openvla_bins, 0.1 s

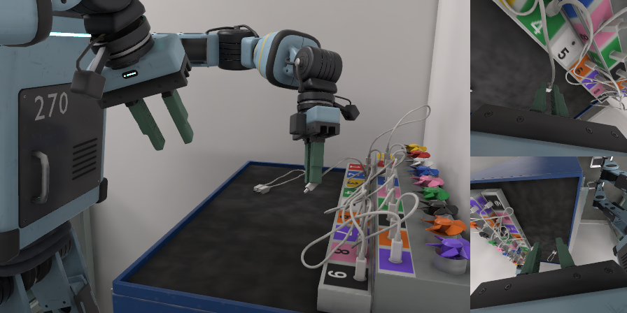R -82 -27 579, 32 75 58, -95 22 23, 30. L 143 37 819, -6 99 -11, 23 -9 -97, 11. Base. Camera 310, 0 -97 -24

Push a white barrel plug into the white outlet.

128 128 128 128 128 128 69 135 125 129 136 148 98 0 128 128 128
